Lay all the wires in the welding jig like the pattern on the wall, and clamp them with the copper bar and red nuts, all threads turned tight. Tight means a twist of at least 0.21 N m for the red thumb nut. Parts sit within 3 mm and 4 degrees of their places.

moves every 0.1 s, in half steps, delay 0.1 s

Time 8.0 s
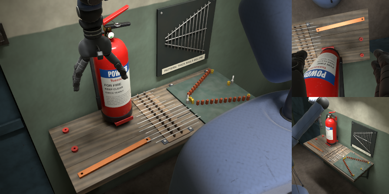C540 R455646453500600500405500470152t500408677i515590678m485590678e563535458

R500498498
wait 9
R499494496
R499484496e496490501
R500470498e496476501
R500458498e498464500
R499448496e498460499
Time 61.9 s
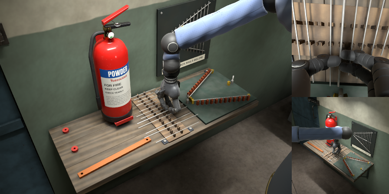C540 R525724497501600500449500586000t500489658i515510660m485509660e620587497

R523466502
R549466506
R572466515500498500500
R586470524
R597474534500498500500
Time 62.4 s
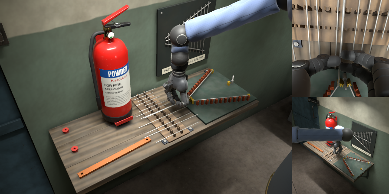C540 R534717499501600500448500586000t500489658i515510660m485509660e631584496

R601480541
R604486544500498500500
R601492549500498500500
R600498553500498502500
R597502558500498500500
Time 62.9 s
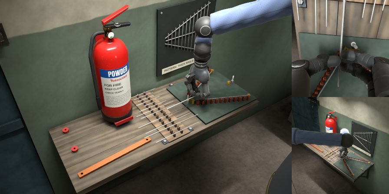C540 R562713512500600500447500585000t500489658i515510660m485509660e655582489

R595506561500498500500
R590508562
R586512563
R580512565500500500500
R565512562500502500500
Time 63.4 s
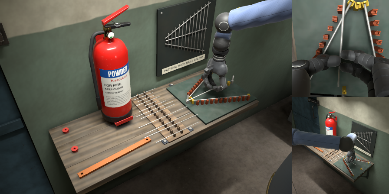C540 R584716527500600500446500584000t500489658i515510660m485509660e669579483

R551514555
R525512543500504500500
R506510532500504500500
R498504517
Re498516500
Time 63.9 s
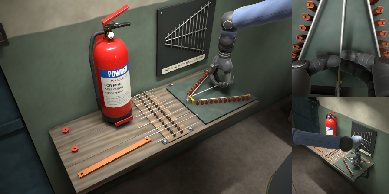C540 R594721541500600498448501585000t500489658i515510660m485509660e669579483

Re503516497
R499496496502500501500
R500496498
Re499518502
hold
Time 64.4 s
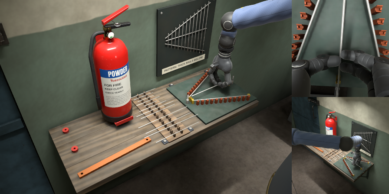C540 R594721542499600499448500585000t500489658i515510660m485509660e669579483

hold
hold
hold
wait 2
R501504496498502500500
R500512494499502502500
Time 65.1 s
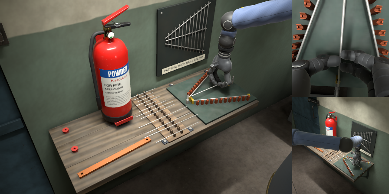C540 R594721542499600499448500585000t500489658i515510660m485509660e669581483

R500514494
R501510496
R501504498
R504500499
R504498499501500498500
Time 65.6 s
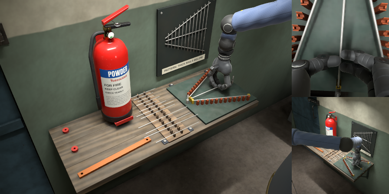C540 R594724541499600498449501586000t500489658i515509660m485509660e668581483

Rt500504497i500497498
R501498498501500498500t500501499i500499499m500499499
Rt500499500i500501500m500501500
Rt500498500i500502500m500502500
R501496498t500497500i500503500m500503500
